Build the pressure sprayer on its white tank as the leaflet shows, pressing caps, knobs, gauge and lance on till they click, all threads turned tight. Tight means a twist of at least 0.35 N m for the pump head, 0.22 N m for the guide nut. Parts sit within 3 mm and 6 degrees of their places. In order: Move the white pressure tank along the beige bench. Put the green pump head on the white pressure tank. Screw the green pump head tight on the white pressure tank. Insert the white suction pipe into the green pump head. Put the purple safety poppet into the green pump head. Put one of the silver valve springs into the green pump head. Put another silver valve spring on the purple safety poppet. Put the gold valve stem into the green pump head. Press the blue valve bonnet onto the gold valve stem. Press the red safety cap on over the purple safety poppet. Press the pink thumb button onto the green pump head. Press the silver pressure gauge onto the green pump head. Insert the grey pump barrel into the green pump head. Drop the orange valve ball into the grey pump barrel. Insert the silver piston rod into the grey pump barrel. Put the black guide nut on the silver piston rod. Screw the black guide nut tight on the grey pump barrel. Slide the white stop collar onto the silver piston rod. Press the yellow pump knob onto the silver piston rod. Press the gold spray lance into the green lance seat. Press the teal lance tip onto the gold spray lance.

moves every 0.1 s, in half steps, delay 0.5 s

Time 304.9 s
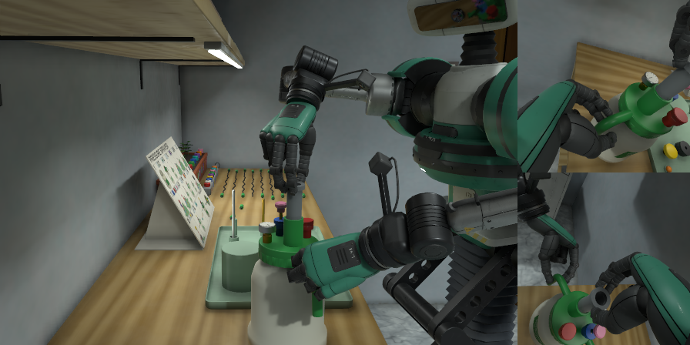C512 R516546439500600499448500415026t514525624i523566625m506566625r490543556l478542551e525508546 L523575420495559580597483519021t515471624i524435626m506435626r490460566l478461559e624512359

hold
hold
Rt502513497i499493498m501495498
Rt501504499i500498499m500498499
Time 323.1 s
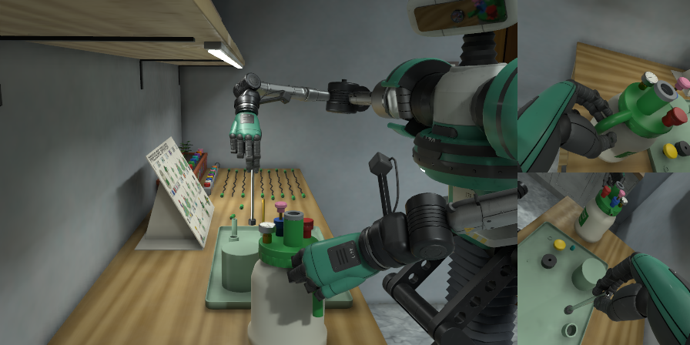C512 R499552533500600500499500400000t515541625i524554626m506552625r490541561l479540555e563514606 L523575420495559580597483519021t515471624i524435626m506435626r490460566l478461559e624512359

R530444404500516500500
R528446401500516500500
R523446401498514499500
R521446401498514499500e440466430
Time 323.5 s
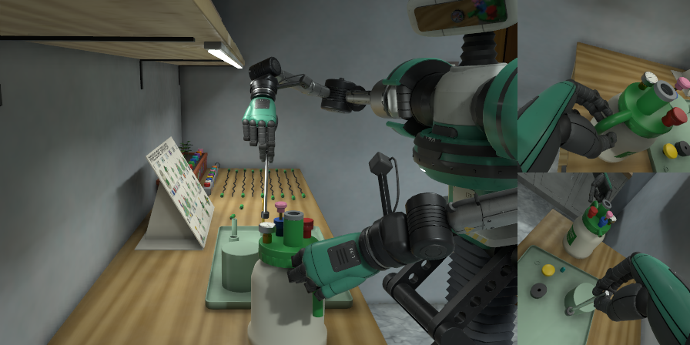C512 R507542514500600500489500401000t515541625i524554626m506552625r490541561l479540555e557513602 L524575420495559580597483519021t515471624i524435626m506435626r490460566l478461559e624512359

R517446401498516499500e445456423
R514448398500516500500e448456416
R510452396500514500500e454456408
R508454395499514502500e463456405
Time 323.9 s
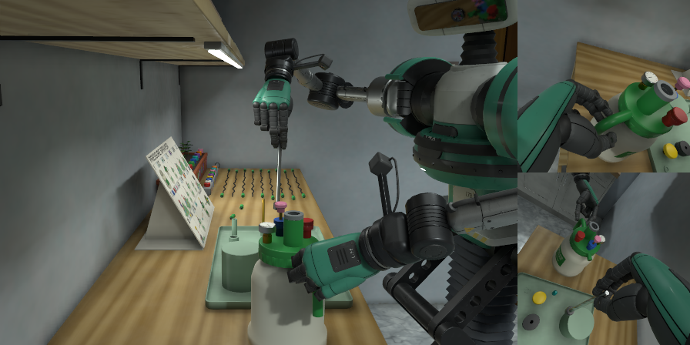C512 R513531494500600501478501402000t515541625i524554626m506552625r490541561l479540555e545508591 L524575420495559580597483519021t515471624i524435626m506435626r490460566l478461559e624512359

R505458394499512502500e473452402
R499466392498510499500
R493476389
R492492404
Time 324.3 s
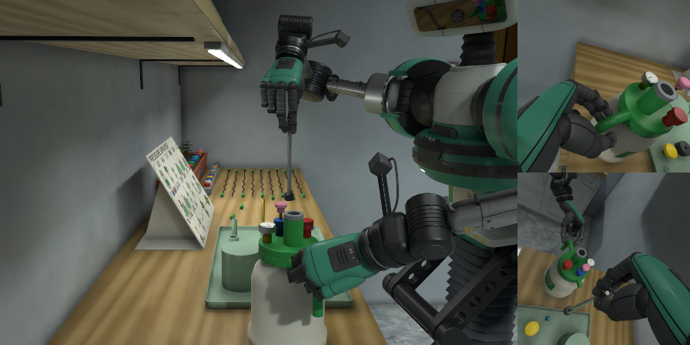C512 R517520474501600501468501405000t515541625i524554626m506552625r490541561l479540555e534499574 L524575420495559580597483519021t515471624i524435626m506435626r490460566l478461559e624512359

R492510434499500502500
R495520465
R497518490
R500512500
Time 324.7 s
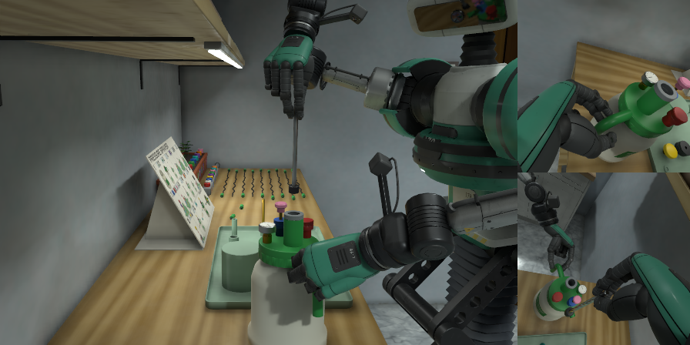C512 R518512452501600501461501408000t515541625i524554626m506552625r490541561l479540555e529491553 L524575420495559580597483519021t515471624i524435626m506435626r490460566l478461559e624512359

R498508504
hold
hold
hold
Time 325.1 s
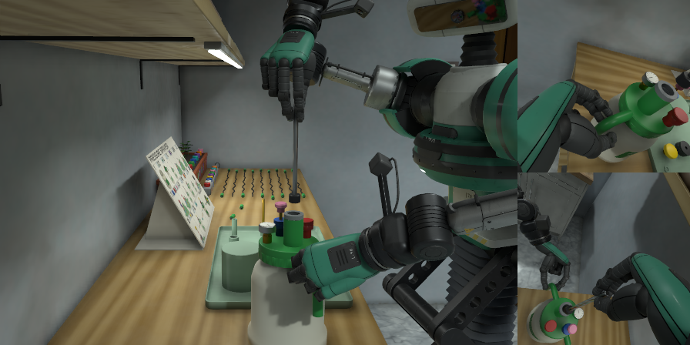C512 R517514440501600501461501408000t515541625i524554626m506552625r490541561l479540555e528491544 L523575420495559580597483519021t515471624i524435626m506435626r490460566l478461559e624512359

hold
R501504503496500500500
R502510505492500499500
R502508505492500499500
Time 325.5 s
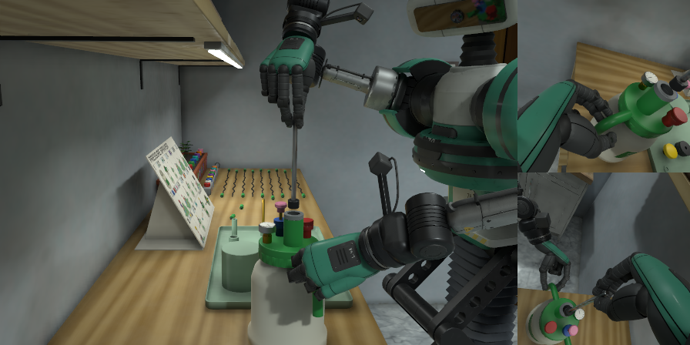C512 R516516440500600500461500408000t515541625i524554626m506552625r490541561l479540555e528492544 L523575420495559580597483519021t515471624i524435626m506435626r490460566l478461559e624512359

hold
hold
R501500498
hold
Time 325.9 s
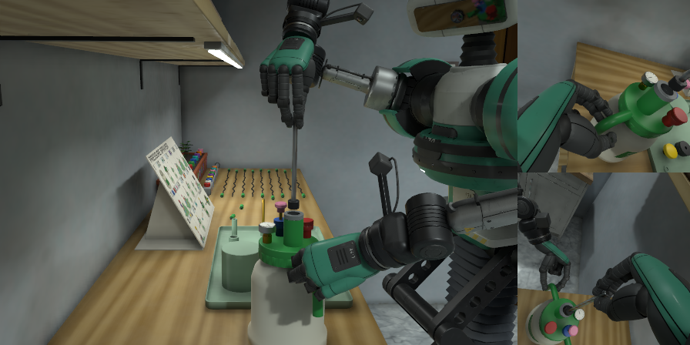C512 R517516440500600499461500408000t515541625i524554626m506552625r490541561l479540555e528492545 L524575420495559580597483519021t515471624i524435626m506435626r490460566l478461559e624512359

hold
hold
R498500499
R495500496
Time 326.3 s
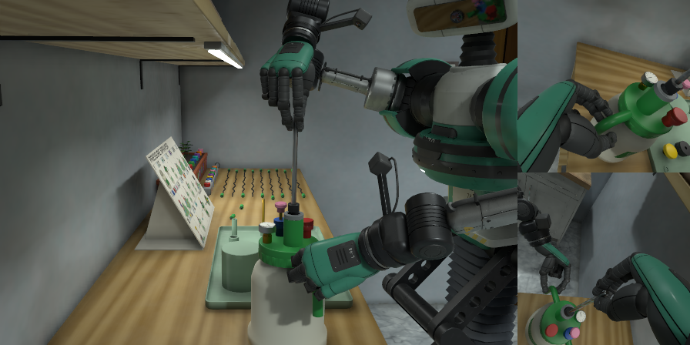C512 R517517440501600496461496408000t515541625i524554626m506552625r490541561l479540555e527494547 L523575420495559580597483519021t515471624i524435626m506435626r490460566l478461559e624512359

hold
hold
hold
R503498503
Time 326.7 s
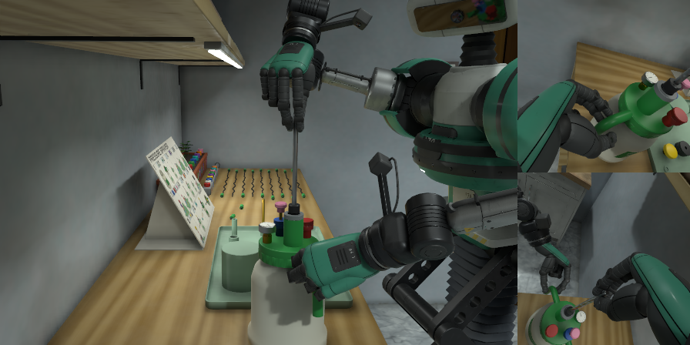C512 R517517440501600496461496408000t515541625i524554626m506552625r490541561l479540555e527494547 L523575420495559580597483519021t515471624i524435626m506435626r490460566l478461559e624512359

R506498507
hold
hold
hold
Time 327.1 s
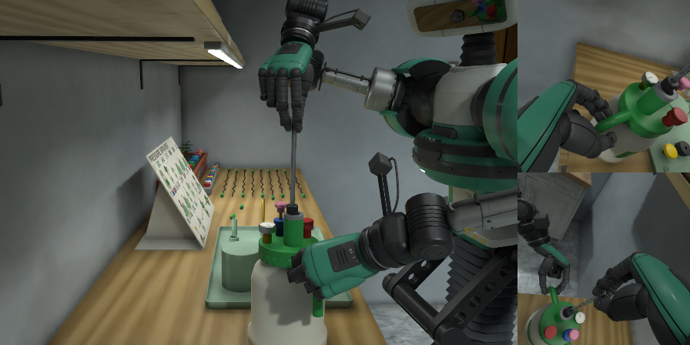C512 R516518439501600496461497408000t515541625i524554626m506552625r490541561l479540555e527494546 L523575420495559580597483519021t515471624i524435626m506435626r490460566l478461559e624512359

R500500500497500503500
R500500500496500505500
R501500503497500503500
hold
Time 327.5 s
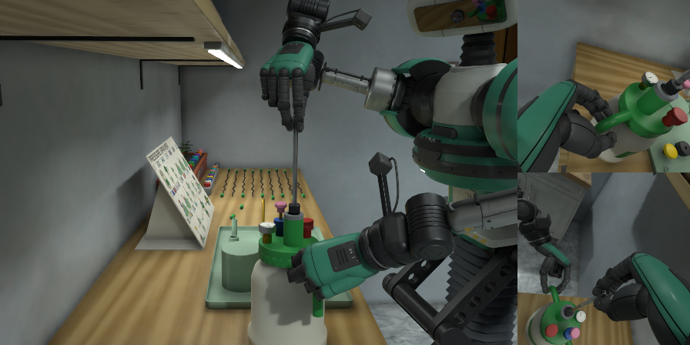C512 R517517440501600496461496408000t515541625i524554626m506552625r490541561l479540555e527494547 L524575420495559580597483519021t515471624i524435626m506435626r490460566l478461559e624512359

hold
hold
R503500499
R505500498
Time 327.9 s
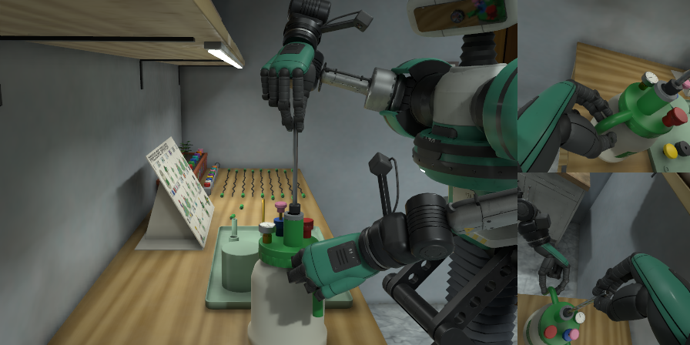C512 R517517440499600494461494408000t515541625i524554626m506552625r490541561l479540555e527495548 L523575420495559580597483519021t515471624i524435626m506435626r490460566l478461559e624512359

hold
hold
hold
R497498503
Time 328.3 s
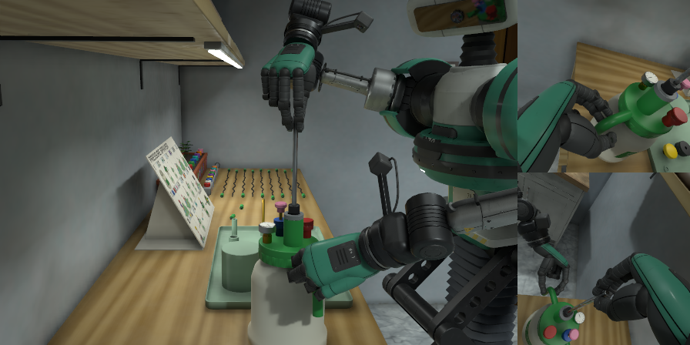C512 R517518440499600494461494408000t515541625i524554626m506552625r490541561l479540555e527495549 L523575420495559580597483519021t515471624i524435626m506435626r490460566l478461559e624512359

R494496504
hold
hold
R500500500
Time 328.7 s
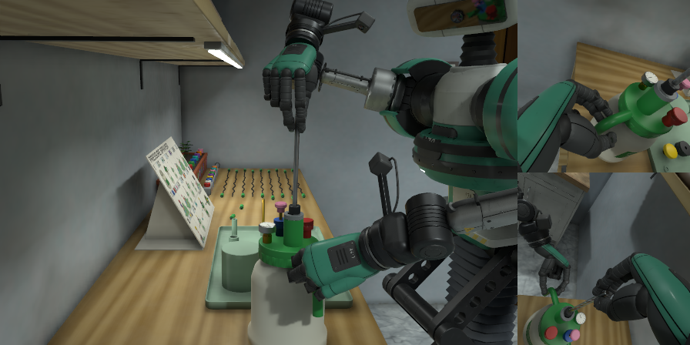C512 R517518440499600494461494408000t515541625i524554626m506552625r490541561l479540555e527495548 L524575420495559580597483519021t515471624i524435626m506435626r490460566l478461559e624512359

hold
hold
hold
R500502500
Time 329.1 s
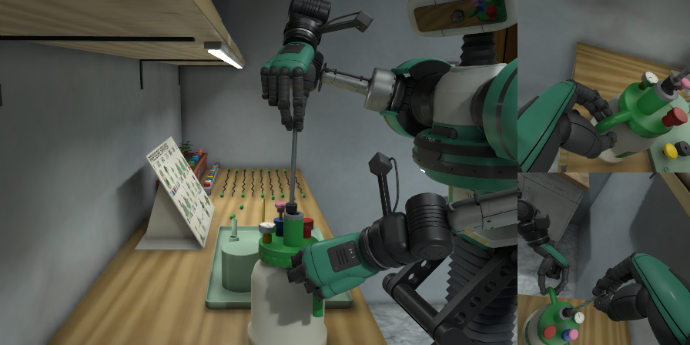C512 R516517440499600494461494408000t515541625i524554626m506552625r490541561l479540555e527495549 L523575420495559580597483519021t515471624i524435626m506435626r490460566l478461559e624512359

R501504498
R503506499e501496503
R502504501
R499504502
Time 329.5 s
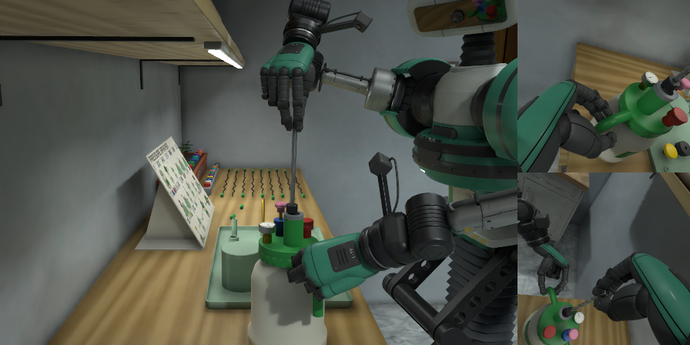C512 R516517440499600494461494408000t515541625i524554626m506552625r490541561l479540555e527495549 L523575420495559580597483519021t515471624i524435626m506435626r490460566l478461559e624512359

hold
hold
hold
hold
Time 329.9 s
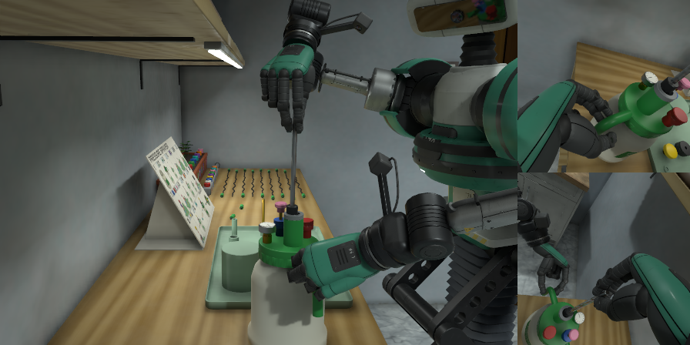C512 R517518440499600493461494408000t515541625i524554626m506552625r490541561l479540555e528494549 L523575420495559580597483519021t515471624i524435626m506435626r490460566l478461559e624512359

hold
R502500501
R504500502
R506502500
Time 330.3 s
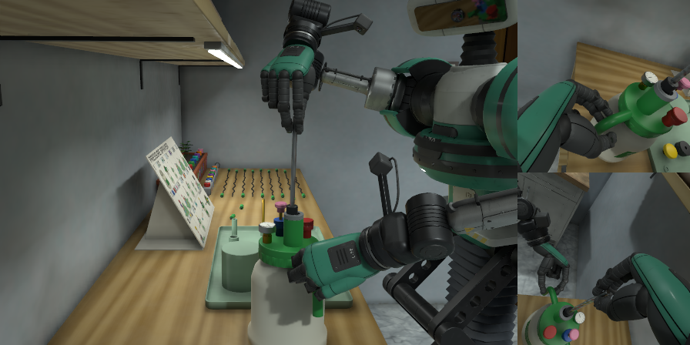C512 R516518440499600493461494408000t515541624i524554626m506552624r490541561l479540555e527494549 L524575420495559580597483519021t515471624i524435626m506435626r490460566l478461559e624512359

R506502502
hold
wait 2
R497500501
hold
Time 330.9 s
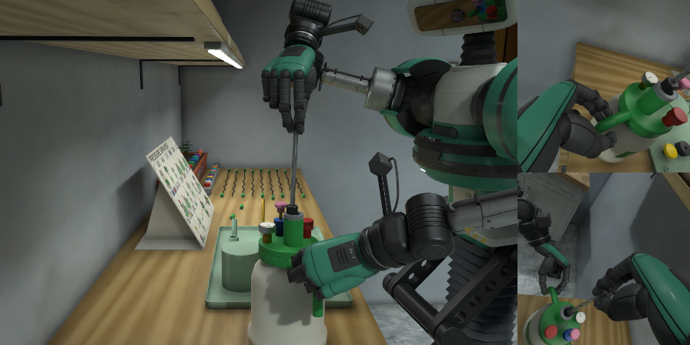C512 R517518440499600494461494408000t515541624i524554626m506551624r490541561l479540555e528494549 L524575420495559580597483519021t515471624i524435626m506435626r490460566l478461559e624512359

R498500499
R499502497
hold
R501500498
R503500499
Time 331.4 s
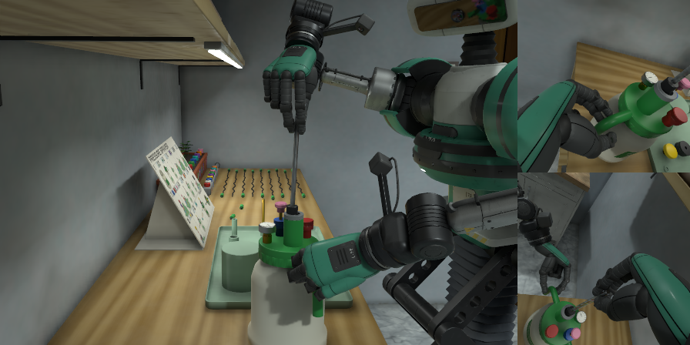C512 R517518441499600494461494408000t515541624i524554626m506551624r490541561l479540555e528494549 L524575420495559580597483519021t515471624i524435626m506435626r490460566l478461559e624512359

hold
hold
R499502502
hold
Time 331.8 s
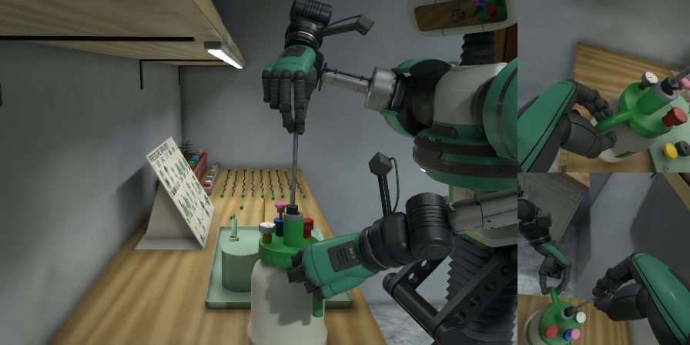C512 R517519440499600494461494408000t515541624i524554626m506551624r490541561l479540555e527494549 L524575420495559580597483519021t515471624i524435626m506435626r490460566l478461559e624512359

R499504502
hold
hold
hold
R500496500
